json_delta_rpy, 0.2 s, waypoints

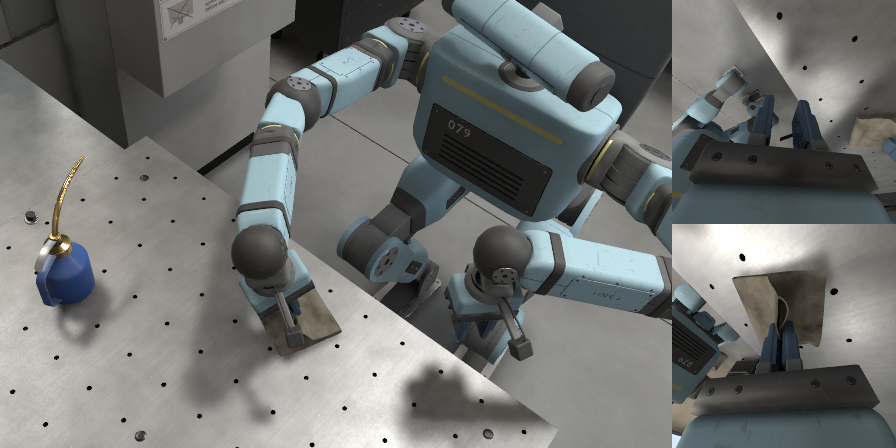R 737 -22 928, -29 11 -95, 89 -34 -31, 3. L 602 223 976, 0 0 -100, 74 -67 0, 26. Camera 1237 358 1864, -55 -35 -76, -63 77 10

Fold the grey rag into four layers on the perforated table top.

{"right": {"position": {"x": 7.0, "y": -0.7, "z": -20.0}, "rotation": {"roll": -4.1, "pitch": -10.8, "yaw": 0.0}, "grip": 0.01}, "left": {"position": {"x": 0.4, "y": -0.6, "z": 0.3}}}
